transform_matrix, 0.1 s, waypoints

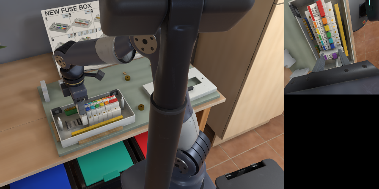R 388 247 111, 0 0 -100, -100 -9 0, 44. Camera -290 292 806, 66 -28 -70, -36 -93 3
matrix: 0.093 -0.996 -0.001 0.388 -0.996 -0.093 -0.001 0.247 0.001 0.001 -1.000 0.111; gripper: 0.044

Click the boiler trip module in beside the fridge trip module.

matrix: 0.095 -0.995 0.001 0.388 -0.995 -0.095 0.001 0.243 -0.001 -0.001 -1.000 0.102; gripper: 0.035
